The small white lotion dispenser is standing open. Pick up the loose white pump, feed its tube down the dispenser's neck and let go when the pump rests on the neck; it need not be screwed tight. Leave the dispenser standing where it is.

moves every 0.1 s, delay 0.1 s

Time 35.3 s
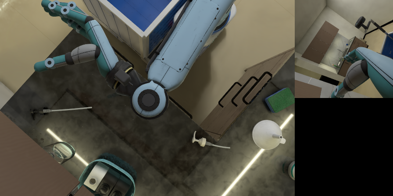C587 R445655295400498507506514599114t518487647i525624648m505625649r485625645l467623622e558660352

hold
Rm500498500
Ri497500500m500477498r500488501l500497501
Ri495500500m500448482r500451492l502474508
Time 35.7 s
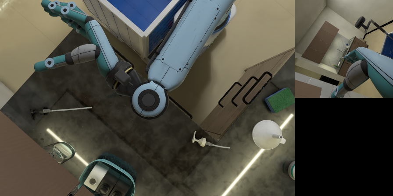C587 R445655295400498507506514599114t518487647i525624648m505625649r485625645l467623622e558660352

Ri494500499m502437454r502431465l507437495
Rm503456450r503443437l509430461
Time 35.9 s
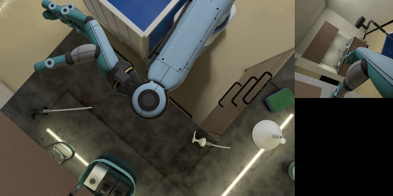C587 R445655295400498507506514599104t518487647i522624648m504596645r485604645l467614626e558660352

Ri498502499m502482466r503475446l506456446
Rl501489459
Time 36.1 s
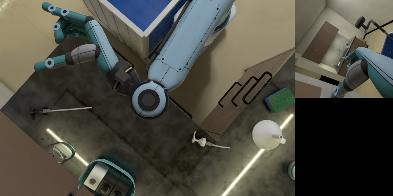C587 R445655295400498507506514599083t518487647i519620649m507556606r487552607l473556614e558660352

Rm500499493l500501485
Ri499500500m500500494r500500498l500501494
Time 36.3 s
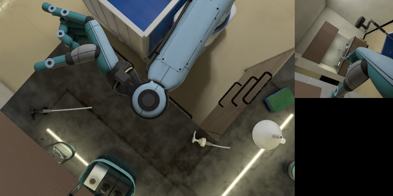C587 R445655295400498507506514599081t518487647i518620649m507552594r488548580l475545578e558660352

R498506497501498499500t500503501i500496500l501501496
R494515492503494498500t500507501i500493500
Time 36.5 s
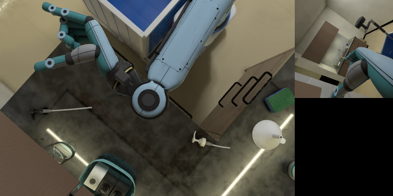C587 R445655295400498507506514599081t518487647i518621649m507552590r488548579l474546574e558660352

R490528485505489496500t500510501i500491500
R486540479507485495500t500511500i500491500
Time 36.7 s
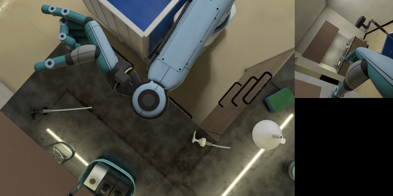C587 R445656294400498505505513599075t518491648i518616649m507552588r488548578l475546571e558660352

R485551473508481493500t500510500i500490500
R485561469509478492500t500510500i500490500
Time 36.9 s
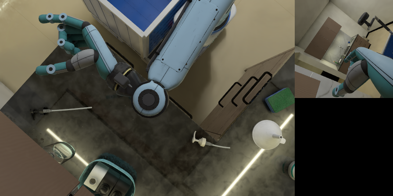C587 R443660292400500500500511599067t518496648i518611649m507552588r488548578l475546571e559660353

R489567468509476491500t500510500i500495500
R492571467508474491500t500504500i500495500
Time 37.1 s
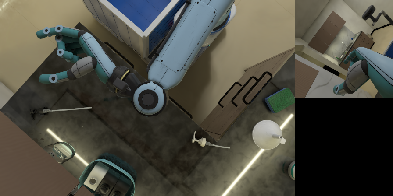C587 R440670286401505487487506599055t518504648i518603649m507552588r488548578l475546571e559660354

R495572466507473491500t500503500i500497500
R499572465505472490500t500503500
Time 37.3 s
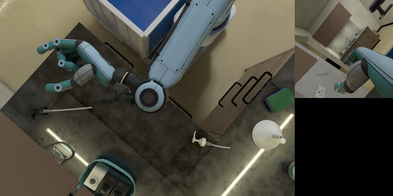C587 R438682280404510475475502597049t518509648i518600649m507552588r488548578l475546571e560661355

R503571464504471490500t500504500
R507569463501470490500i500496500
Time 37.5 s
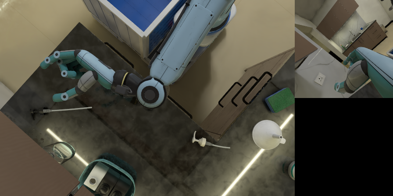C587 R438693274409515461461500592047t518510648i518598649m507552588r488548578l475546571e560661356

R512567460499468489500t500507500i500492500m500500497r500501497l500500498
R517564458497466488500t499500500i500501500m500500501r500501500l500500501
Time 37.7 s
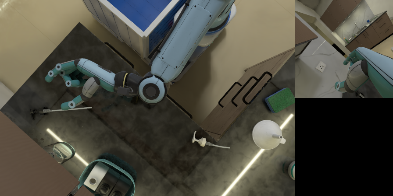C587 R439704267417520448447501585044t518513648i518597649m507552588r488548578l475546571e561661357

R523560455495465486500m500500501r500500501l500500501
R529555453493464484500t500497500
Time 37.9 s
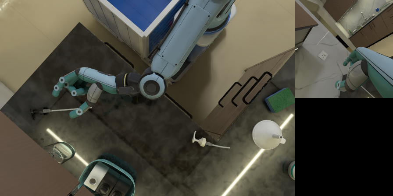C587 R441715260429524434433506574039t518516648i518593649m507552587r488548577l475546570e561662358

R536550453492464480500
R542546454491463476500
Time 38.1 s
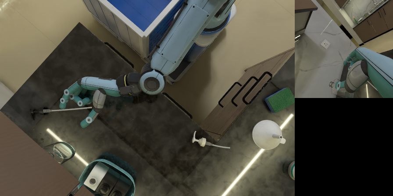C587 R446724252444526421421514560043t518513648i518598649m507552588r488548578l474546571e561662358

R547542460493465471500
R550539466495468467500
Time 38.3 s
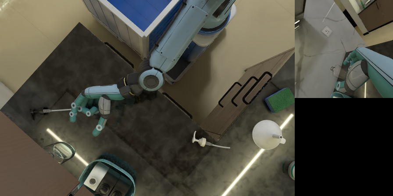C587 R453731243464527411413526543044t518513648i518598649m507552588r488548579l474546571e561663359

R552535474499472464500e496508498
R552532481503476461500e491499492
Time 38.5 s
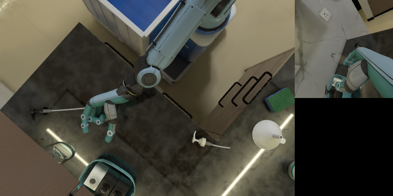C587 R461738237485527405413541526044t518513648i518598649m507552588r488548579l474546571e561666359

R551529489508480459500
R548528496513485458500
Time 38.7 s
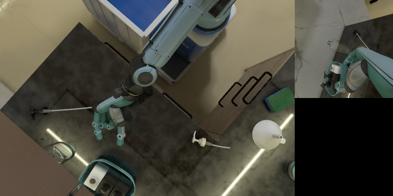C587 R470743233503528404420558514044t518513648i518598649m507552588r488548579l474546571e560666358

R546526502517490458500
R543525506521494459500
